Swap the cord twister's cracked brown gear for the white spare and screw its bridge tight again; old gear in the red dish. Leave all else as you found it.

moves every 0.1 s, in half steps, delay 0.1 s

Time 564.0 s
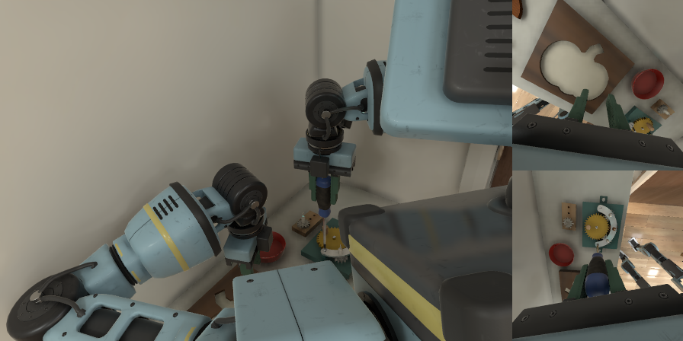C534 R525632407500600500589500455029e600572391 L484651380499600509528491596033e426610327

R500510500500456500500
R502504499500410500500
R502504499500390500500
R502504499500386500500
R502504499500384500500
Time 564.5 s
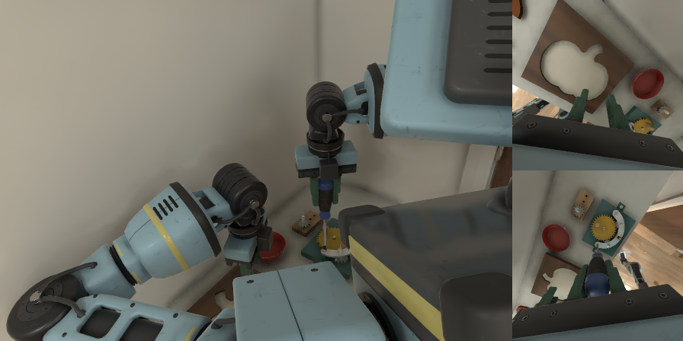C534 R525633406500600500599500515029e600574392 L484651380499600510528491596033e426610327

R502504499500384500500
R501504502499386498500
R501504502499386498500
R503504501499384498500
R503504501498384501500
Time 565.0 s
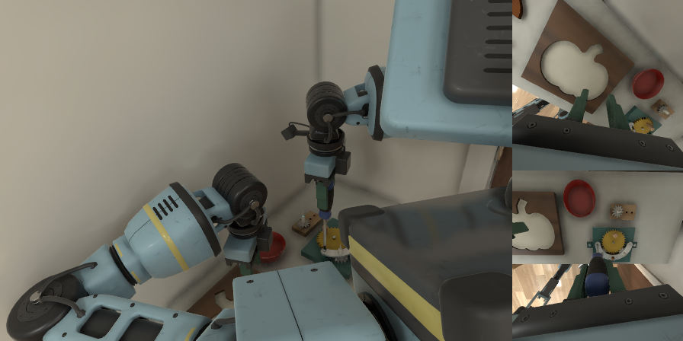C534 R526633406501600501535499594029e601578393 L484651380499600509528491596033e426610327

R503504501497386499500
R501504502499386498500
R500504500499384498500e500502500
R500504500499384498500
R500504500499384498500
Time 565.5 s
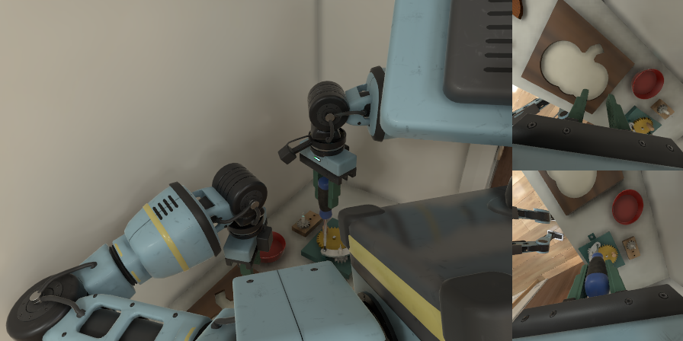C534 R526633407500600501435500576029e602580394 L484651380499600510528491596033e426610327

R498504501499394498500
R500504500499432498500
R500504500
hold
hold
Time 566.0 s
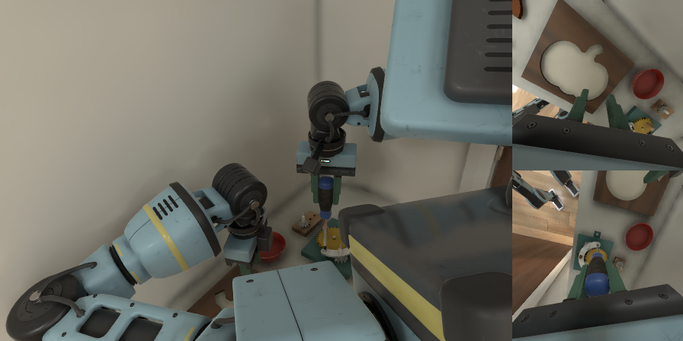C534 R526633407500600501403500524029e601581394 L484651380499600509528491596033e426609327

R500488500
R502474499497502499500
R502472499498520501500
R500480500500544500500
R501482502500572500500
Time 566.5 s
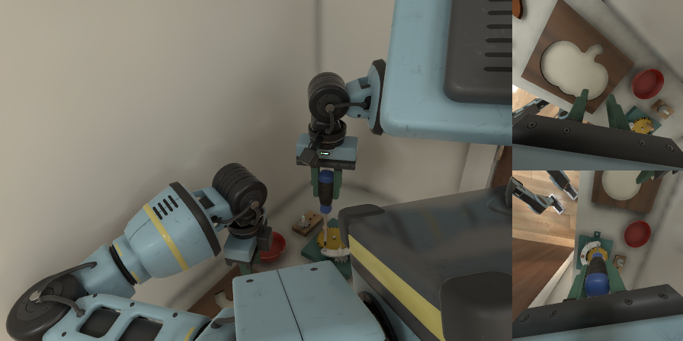C534 R526629407500600500406500534029e601579393 L484651380499600510528491596033e426609327

R503480505500592500500
R510486512500600500500
R517494522501602502500
R524498529501602502500
R528498534500602500500
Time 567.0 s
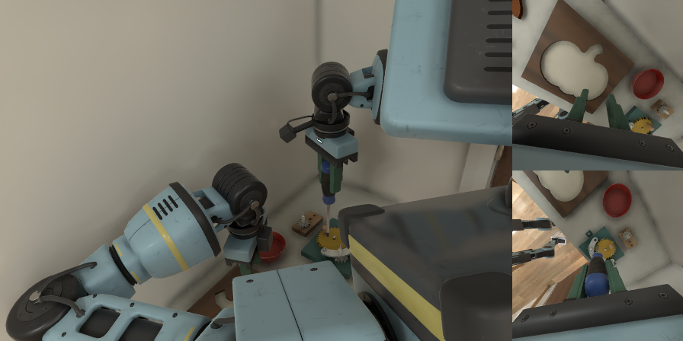C534 R529625410500600500466500594029e603576393 L484651380499600510528491596033e426609327

R530500538500602500500
R531502537501602502500e521488506
R531502537501602502500
R529500536500600500500
R528502534500600500500
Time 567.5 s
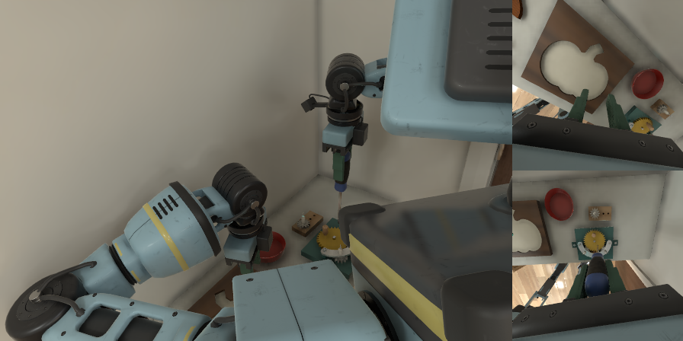C534 R536625419500600500550500587029e609574394 L484651380499600510528491596033e426609327

R525502531500602500500
R520504523501602502500
R514506517501602502500
R508512509500602500500
R503516505500598500500
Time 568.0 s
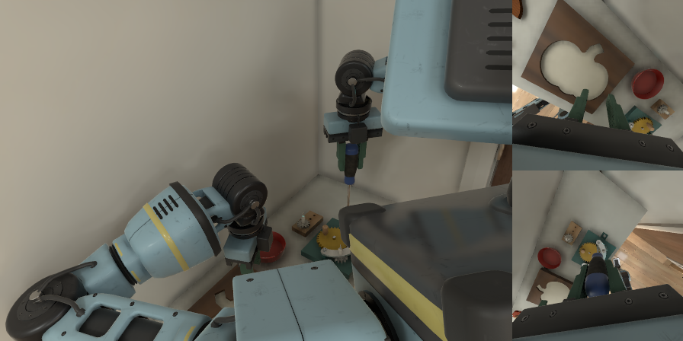C534 R542627427500600500600500499029e612573395 L484651380499600509528491596033e426609327

R501514502500580500500e496492498
R500510500500558500500
R499504498500530500500
R499502498500510500500
hold
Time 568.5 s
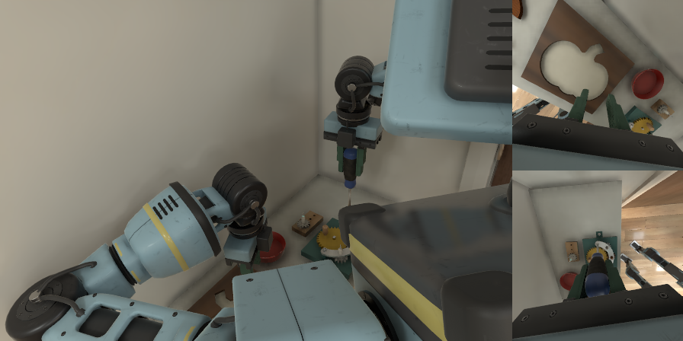C534 R543630427500600500585500447029e612572394 L484651380499600510528491596033e426609327

hold
R500512500500502500500
R500522500500504500500
R500524500500504500500
R500516500500494500500
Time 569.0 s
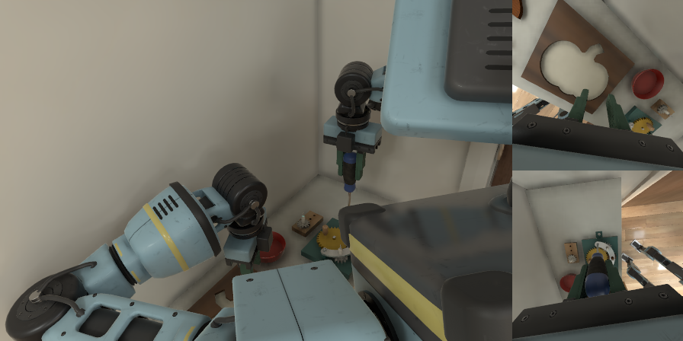C534 R542633427500600500584500445029e612573395 L484651380499600509528491596033e426609327

R502508499500454500500
R502506499500410500500
R502506499500390500500
R502506499499386498500
R503506501499386498500
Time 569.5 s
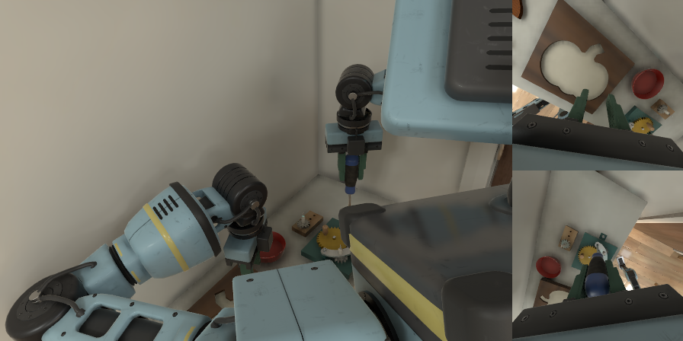C534 R543634427500600500600500507029e613576395 L484651380499600510528491596033e426609327

R503506501500386500500
R503506501500386500500
R503506501499386498500
R502506503497386499500
R502506503497386499500
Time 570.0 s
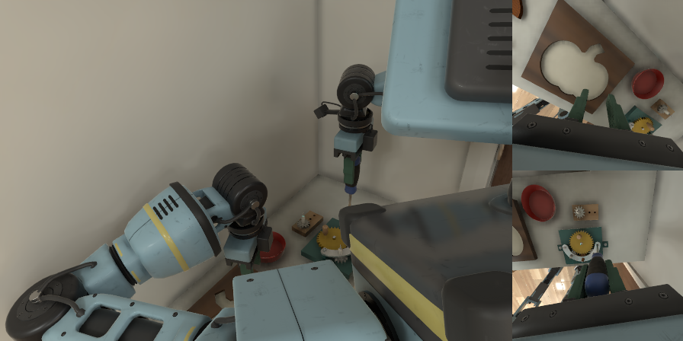C534 R543634427501600501543499590029e614579396 L484651380499600510528491596033e426609327

R501506502500386500500
R501506502500384500500
R499506503499384498500
R499506503499386498500
R499506503499386498500
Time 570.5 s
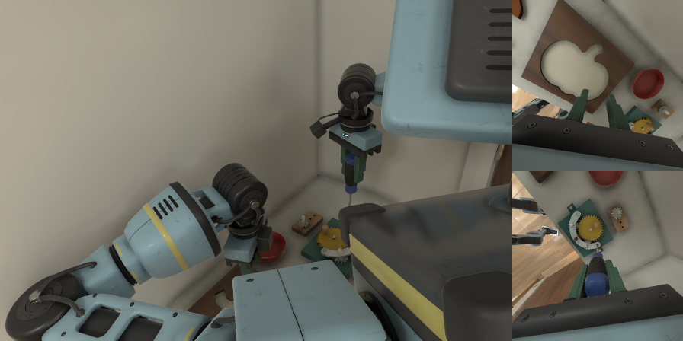C534 R544634428500600501441500581029e614581397 L484651380499600510528491596033e426609327

R499506503499386498500
R498506501499386498500
R498506501499386498500
R498506501499386498500e496500501
R498506501499386498500
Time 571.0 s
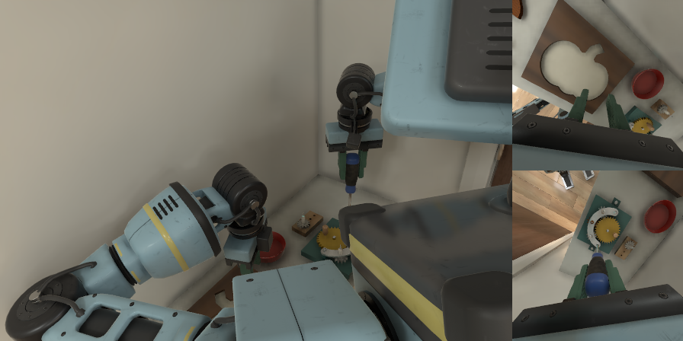C534 R543634428500600501401500488029e613583397 L484651380499600510528491596033e426609327

R497506499499386498500
R497506499499394498500
R500506500499432498500
R500506500
hold
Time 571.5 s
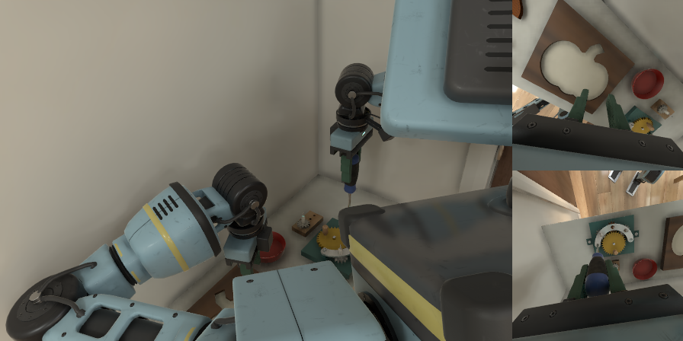C534 R543634428500600500441500419029e612583397 L484651380499600510528491596033e426609327

hold
R500498500
R500490500500508500500
R503488501500548500500
R503494501500592500500
R503500501501612502500
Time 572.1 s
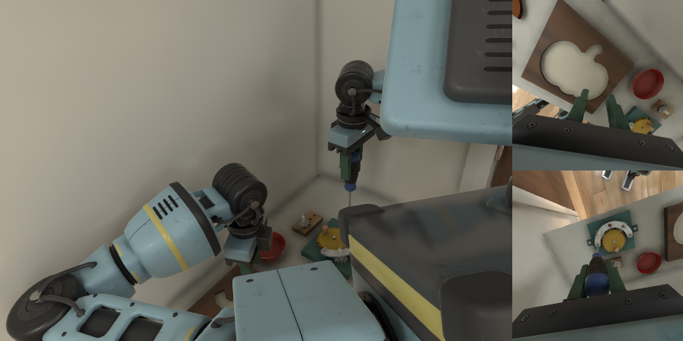C534 R543632428500600500423500436029e612582397 L484651380499600509528491596033e426609327

R502500499501616502500
R503500498499618503500
R503500498499618503500e503488501
R503500501500616500500
R502498499500616500500
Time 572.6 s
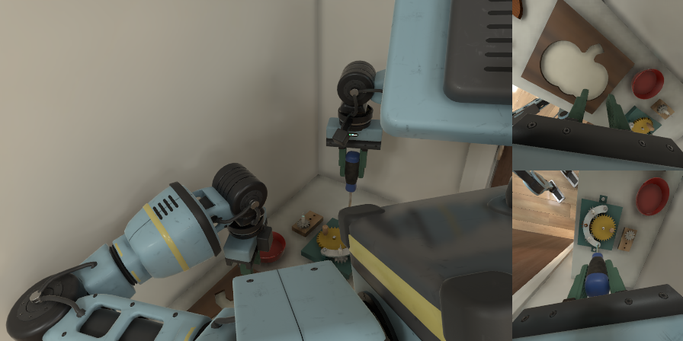C534 R544632428500600500408500539029e614581396 L484651380499600509528491596033e426609327

R501500497501618502500
R501500497501618502500
R501500497499616503500
R498498497501616502500
R498498497500618500500
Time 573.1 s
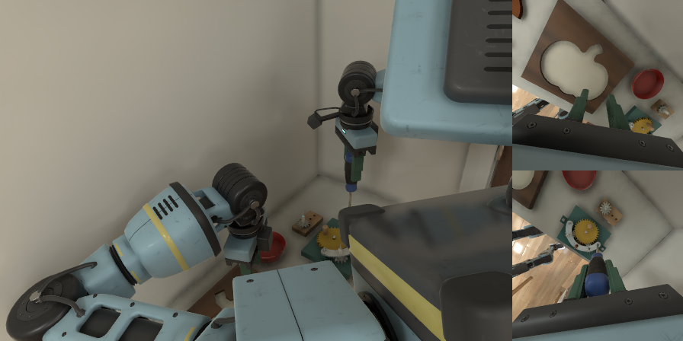C534 R544632428500600500493500600029e614579396 L484651380499600510528491596033e426609327

R498500497500618500500e498488497
R499500498501616502500
R497500499501616502500
R497500499498618501500
R497498499498618501500
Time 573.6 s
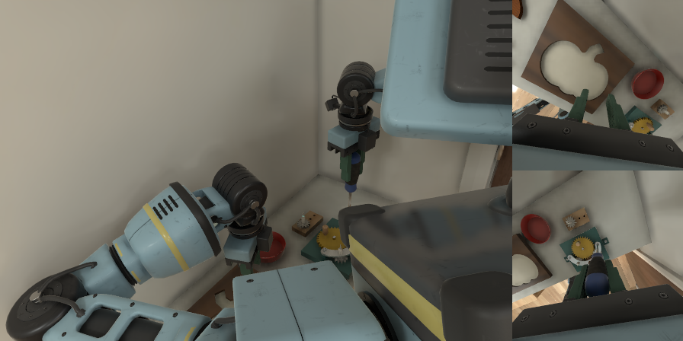C534 R543632427500600500580500560029e613577396 L484651380499600510528491596033e426609327

R498500501500616500500e495484496
R498500501502616499500
R497498502501618502500
R497502502501610502500
R501508502500568500500
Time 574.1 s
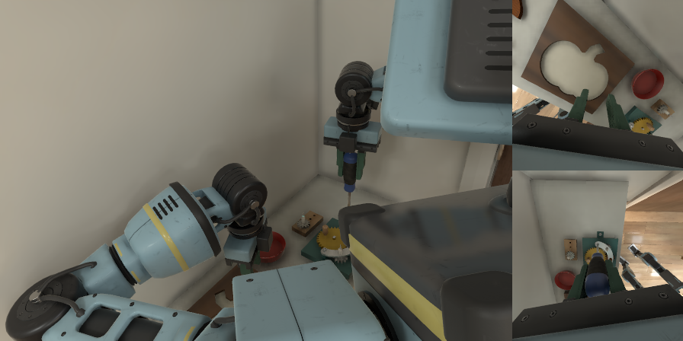C534 R542632427500600500585500447029e612573395 L484651380499600509528491596033e426609327

R500512500500516500500
R502510499500454500500
R502504499500406500500
R502504499499386498500
R502504499499382498500
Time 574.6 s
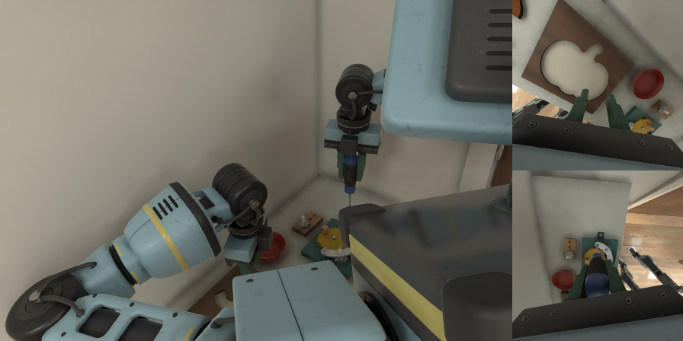C534 R543634427500600500596500470029e612575395 L484651380499600510528491596033e426609327

R502504499500382500500
R502504499500380500500
R503504501500380500500
R503504501499382498500e506506501
R503504501499382498500
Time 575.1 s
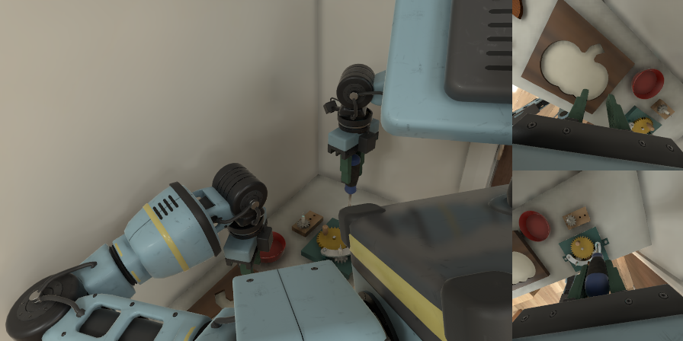C534 R543634427500600500570500572029e613578396 L484651380499600510528491596033e426609327

R501504502499380498500
R502504503497380499500
R502504503497380499500
R501504502500380500500
R501504502500380500500
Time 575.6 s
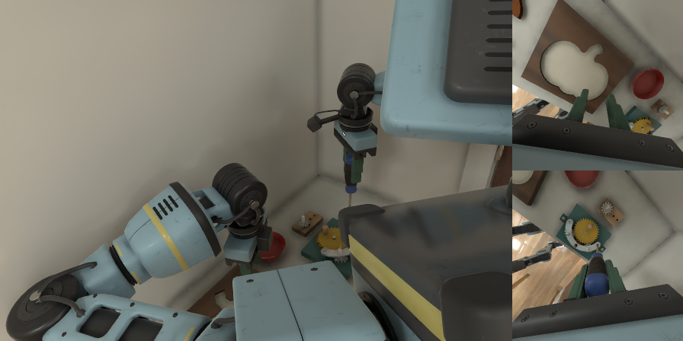C534 R544634428500600500467500595029e614580396 L484651380499600510528491596033e426609327

R499504503499380498500
R499504503499382498500
R498504501499382498500
R498504501499380498500
R498504501499380498500
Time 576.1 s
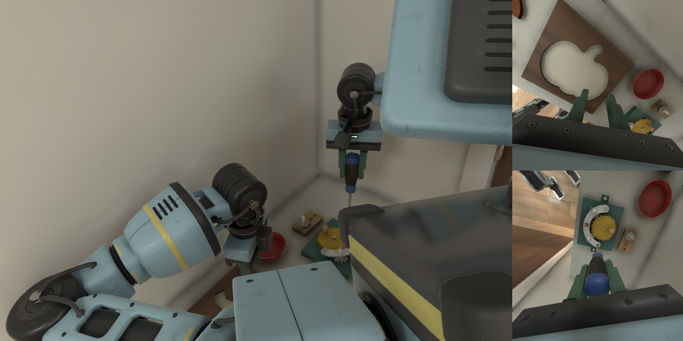C534 R543634428500600500401500514029e614582397 L484651380499600510528491596033e426609327

R498504501499382498500e497500499
R497504499499382498500
R497504499499388498500
R499504498499428498500
hold
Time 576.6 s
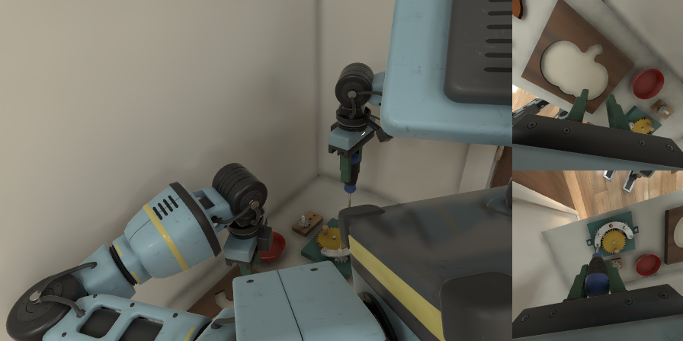C534 R543634428500600500437500422029e612583397 L484651380499600509528491596033e426610327

R500504500500494500500
hold
hold
R500496500
R502490499500508500500
R502490499500548500500
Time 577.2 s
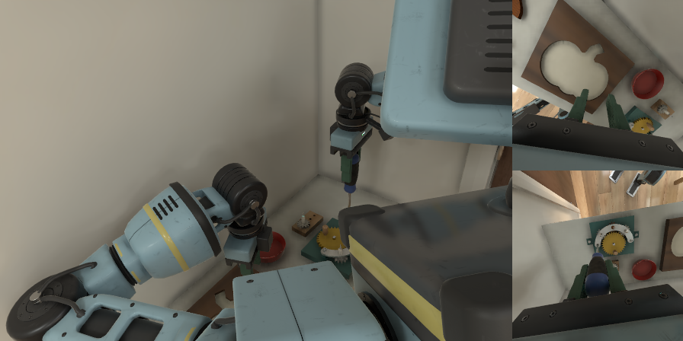C534 R543633428500600500442500419029e612583397 L484651380499600509528491596033e426610327

R503496501500592500500
R503500501501612502500
R503500501501616502500
R503500501498616501500
R502498499498618501500
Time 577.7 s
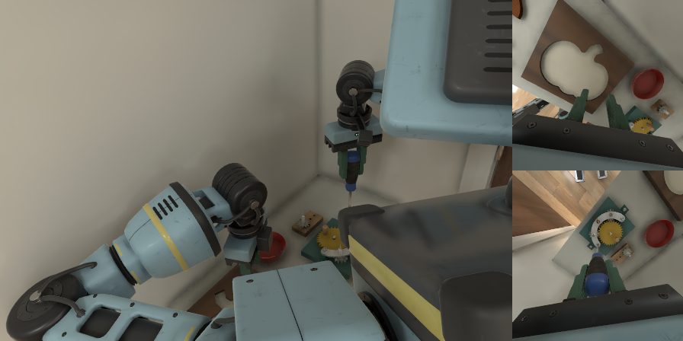C534 R543632428500600500403500474029e613582397 L484651380499600510528491596033e426609327

R502498496501618502500e504486499
R502500496501616502500
R502500499501618502500
R501500497500618500500
R499498498500616500500
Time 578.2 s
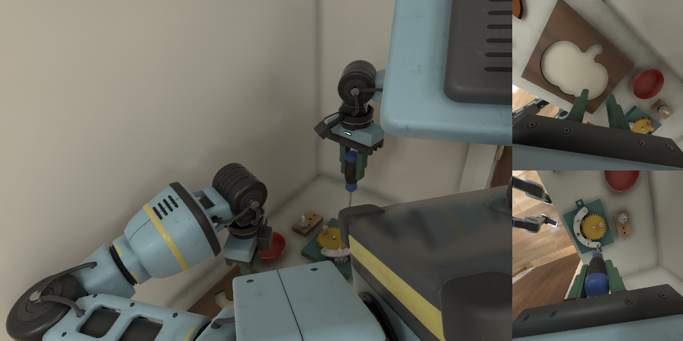C534 R544632428500600500442500582029e614579396 L484651380499600510528491596033e426609327

R499500498501616502500
R499500498501618502500
R498500497501618502500e496484498
R498498497500616500500
R499498498500616500500
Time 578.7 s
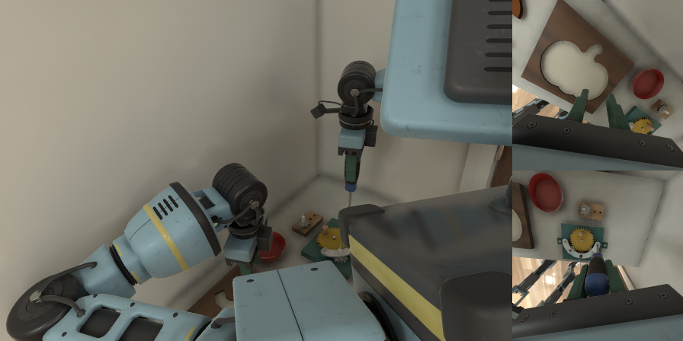C534 R544632427500600500537500593029e614577396 L484651380499600509528491596033e426610327

R497500499501618502500
R497502499501618502500
R497500499499616503500
R497498502500616500500
R498498504500618500500
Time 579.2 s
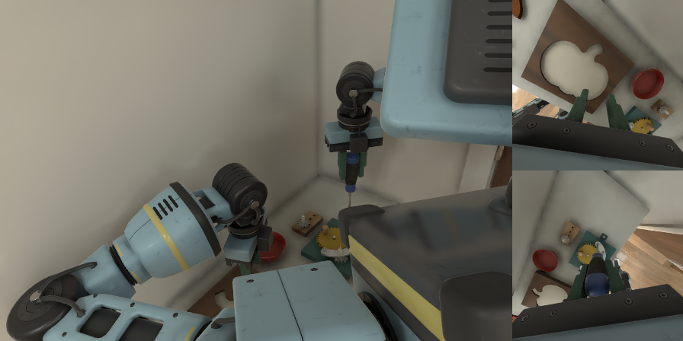C534 R543632427500600500600500499029e613575395 L484651380499600509528491596033e426610327

R498500501501610502500e495484496
R501508502500568500500
R500514500500516500500
R500512500500454500500
R502504499500406500500
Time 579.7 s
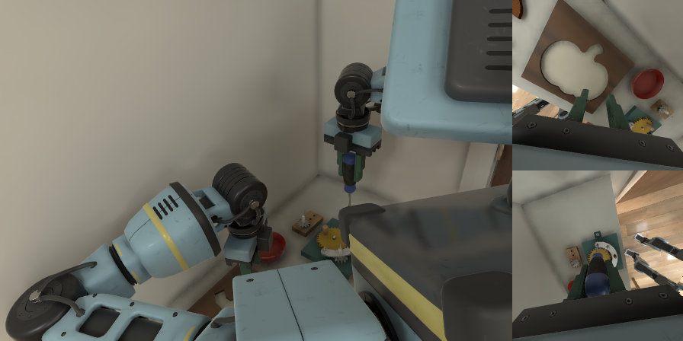C534 R542634427500600500574500433029e612573395 L484651380499600509528491596033e426609327

R502504499499386498500
R502504499499382498500
R502504499500380500500
R504504499500380500500
R503504501500382500500
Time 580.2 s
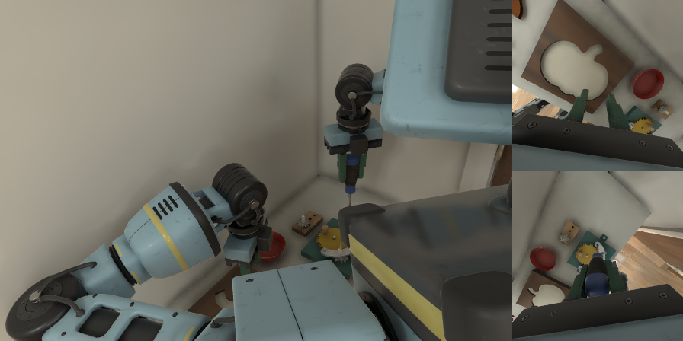C534 R543634427500600500597500525029e613576395 L484651380499600509528491596033e426609327

R503504501499382498500
R501504502499380498500
R502504503497380499500
R502504503497380499500e501508502
R501504502500380500500
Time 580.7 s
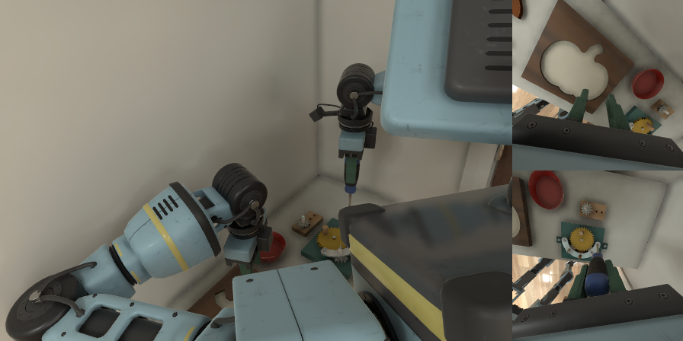C534 R543633427500600500522500598029e613579396 L484651380499600510528491596033e426609327

R501504502500382500500
R501504502499382498500
R499504503499380498500
R499504503499380498500
R498504501499380498500
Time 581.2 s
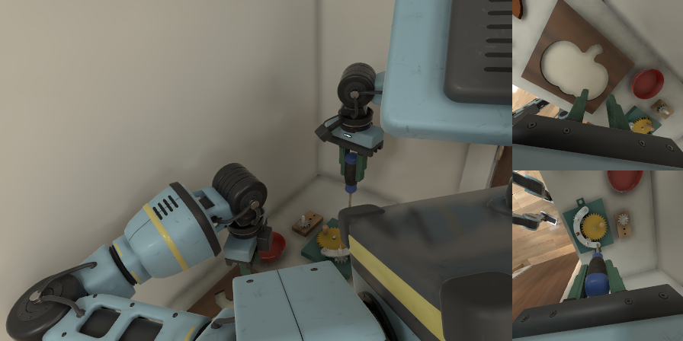C534 R544633428500600500423500564029e614581397 L484651380499600510528491596033e426609327

R498504501499382498500
R498504501499382498500
R498504501499380498500
R498504501499380498500e497502499
R497504499499388498500
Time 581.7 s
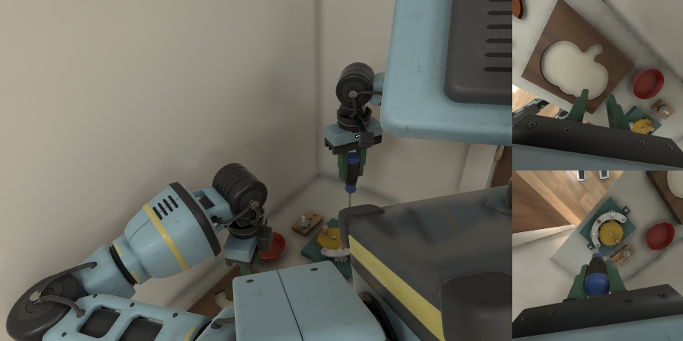C534 R543633428500600500408500460029e613583397 L484651380499600510528491596033e426609327

R499504498500430500500
R500504500500474500500
hold
hold
R500496500
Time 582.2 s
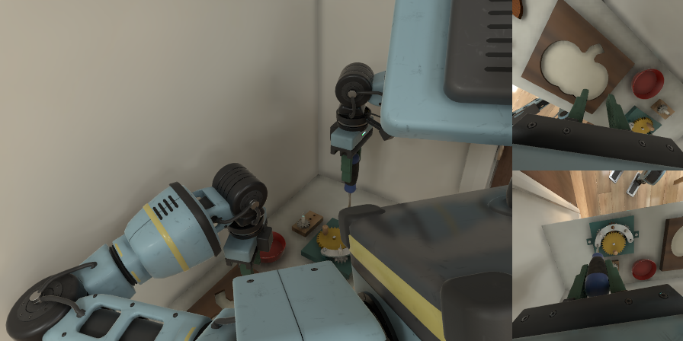C534 R543633428500600500441500419029e612583397 L484651380499600510528491596033e426609327

R500490500500506500500
R502490499500548500500
R503496501500592500500
R503498501501612502500
R503500501501616502500
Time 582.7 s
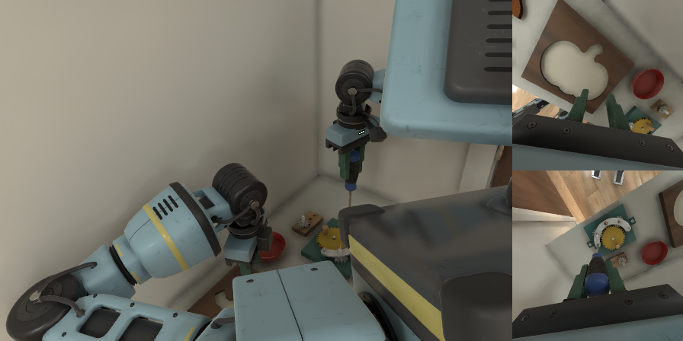C534 R543632428500600500411500454029e612582396 L484651380499600510528491596033e426609327

R503500501500618500500
R502500499498618501500e505486497
R502498496501616502500
R503498498501616502500
R501500497501618502500
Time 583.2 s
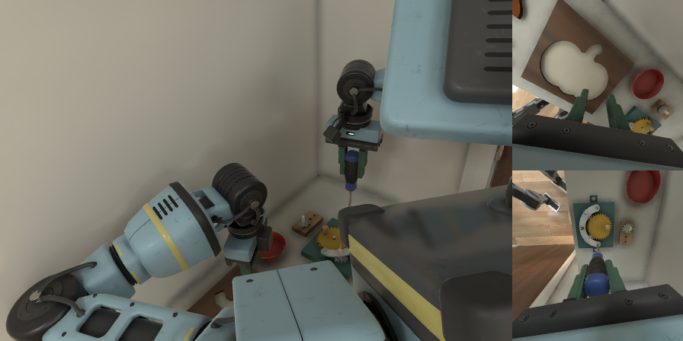C534 R544632428500600500418500558029e613579396 L484651380499600510528491596033e426609327

R499500498501618502500
R499500498500616500500
R501500497498616501500
R498498497501618502500
R499498498501618502500
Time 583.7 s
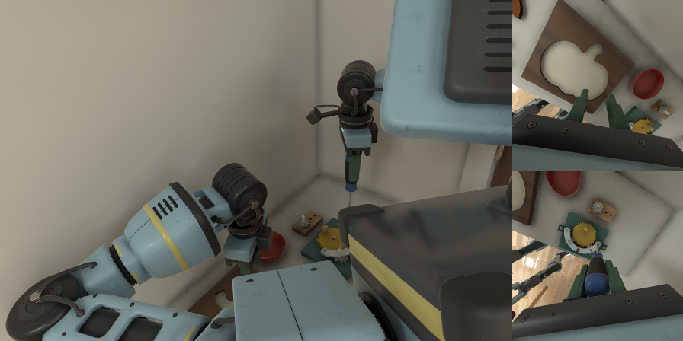C534 R544632427500600500515500599029e614578396 L484651380499600509528491596033e426609327

R499500498500616500500
R499502498500616500500e498486497
R496500498501618502500
R497498499501618502500
R498498501500616500500
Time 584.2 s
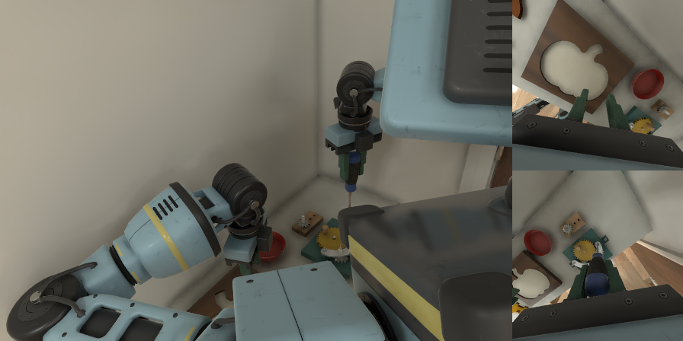C534 R543632427500600500595500531029e613575395 L484651380499600509528491596033e426610327

R497500502500616500500
R497500502501618502500
R498500501501610502500e497484495
R500506500500568500500
R500512500500516500500
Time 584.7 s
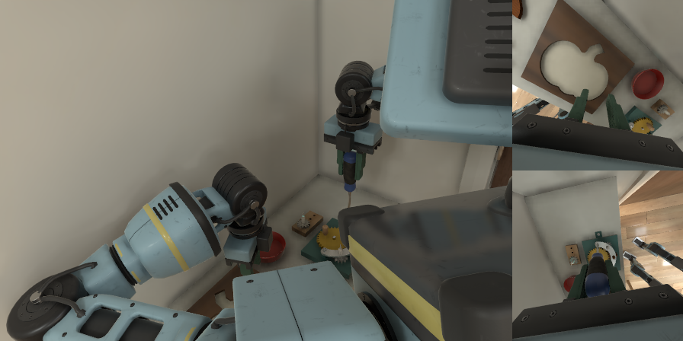C534 R542632427500600500575500434029e612572394 L484651380499600509528491596033e426610327

R500512500500454500500
R502504499499408498500
R502504499499386498500
R502504499499382498500
R503504501500380500500
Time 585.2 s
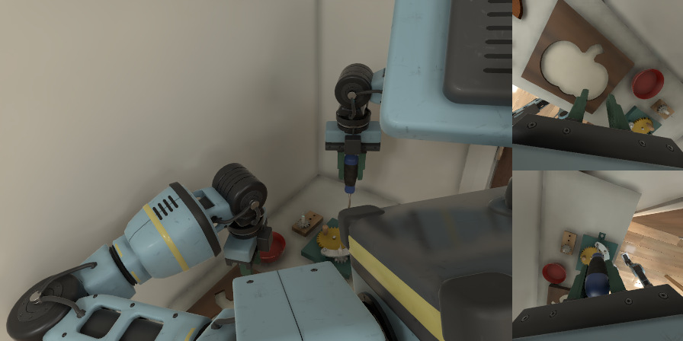C534 R543633427501600500598500481029e612574395 L484651380499600510528491596033e426610327

R504504499498380501500
R503504501498380501500
R503504501499382498500e506508501
R501504502499382498500
R501504502499380498500
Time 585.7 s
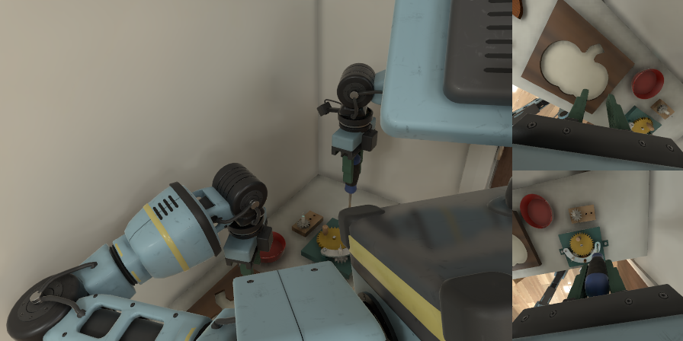C534 R543633427500600500561500579029e613577396 L484651380499600510528491596033e426610327

R501504502500380500500
R501504502498382501500
R501504502497382499500
R499504503499380498500
R499504503499380498500
